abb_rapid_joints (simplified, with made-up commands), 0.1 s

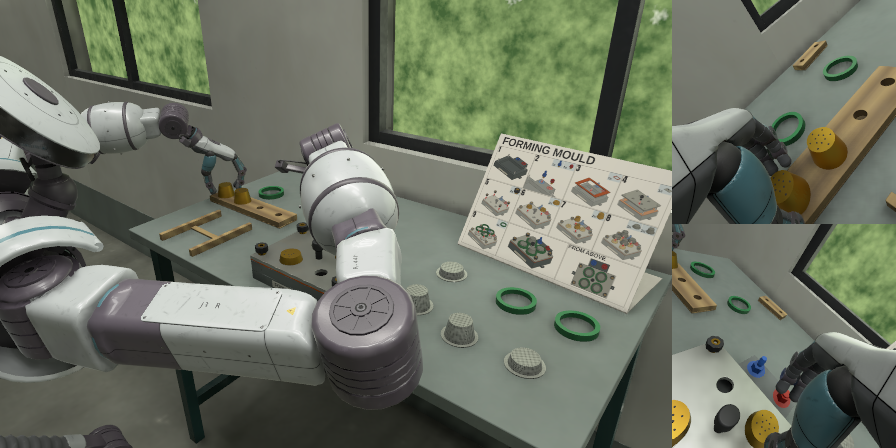R joints 135 61 -83 122 79 -67 35, 691 -169 999, 5 1 -100, 86 50 5, 51, tips 22 22 153, 34 94 155, 9 93 154. L joints 140 82 -99 112 79 -58 24, 711 443 911, 1 0 -100, -98 18 -1, 58, tips 21 -19 153, 34 -97 154, 9 -97 154. Torso joints 279. Base. Camera 37 -964 1511, 56 70 -44, 78 -63 -3
T_ROB_R: MoveAbsJ [135.0,61.4,-83.0,122.2,79.1,-66.7,34.5], v10, fine, tool0;
T_ROB_R: g_MoveTo 50.7;
T_ROB_R: Set_thumb [21.5,22.4,153.0];
T_ROB_R: Set_index [33.7,93.6,154.9];
T_ROB_R: Set_middle [9.1,93.4,154.5];
T_ROB_L: MoveAbsJ [139.6,81.7,-99.0,112.4,79.3,-58.3,23.7], v10, fine, tool0;
T_ROB_L: g_MoveTo 57.6;
T_ROB_L: Set_thumb [21.3,-19.0,152.8];
T_ROB_L: Set_index [33.9,-97.0,154.0];
T_ROB_L: Set_middle [9.3,-97.1,154.4];
Set_torso [279.4];
Set_base [0.0,0.0,0.0];

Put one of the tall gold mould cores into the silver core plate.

T_ROB_R: Set_thumb [21.3,21.7,153.3];
T_ROB_R: Set_index [33.7,93.5,154.9];
T_ROB_R: Set_middle [9.2,94.0,154.5];
T_ROB_L: g_MoveTo 43.6;
T_ROB_L: Set_thumb [21.3,-28.0,152.8];
T_ROB_L: Set_index [33.9,-89.0,154.0];
T_ROB_L: Set_middle [9.3,-89.1,154.4];
